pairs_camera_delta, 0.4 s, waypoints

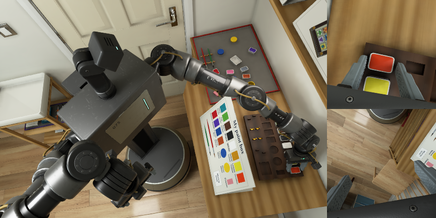R -74 239 670, 16 41 90, 66 -72 21, 110. L 622 280 1029, 17 76 63, -99 13 11, 51. Base. Camera 1178, -16 -41 -90

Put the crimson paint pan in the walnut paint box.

R: position x=+0 y=+0 z=+0 | L: position x=-14 y=-69 z=-2 rotation rx=+1.9 ry=-1.1 rz=-1.5 grip=-6 | base forward=+0 left=+0 turn_left=+0.0
